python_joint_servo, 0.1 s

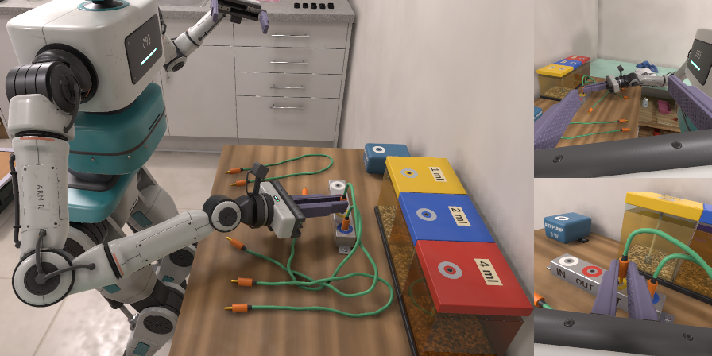R joints 8 44 -26 113 -161 20 -156, 579 -175 62, 88 44 -20, 45 -89 1, 12. L joints -8 51 46 115 -37 89 -34, 311 280 306, 19 -98 -7, -95 -20 24, 128. Torso joints 313. Base. Camera 482 -857 603, -7 81 -58, 100 9 1
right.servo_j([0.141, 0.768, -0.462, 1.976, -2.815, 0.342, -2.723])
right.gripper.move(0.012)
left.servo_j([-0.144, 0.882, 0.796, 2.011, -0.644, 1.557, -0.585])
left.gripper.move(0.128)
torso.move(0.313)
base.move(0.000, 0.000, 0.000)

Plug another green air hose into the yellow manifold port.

right.servo_j([0.073, 0.696, -0.435, 1.886, -2.882, 0.166, -2.736])
right.gripper.move(0.000)
left.servo_j([-0.140, 0.887, 0.789, 2.011, -0.645, 1.552, -0.585])
torso.move(0.312)
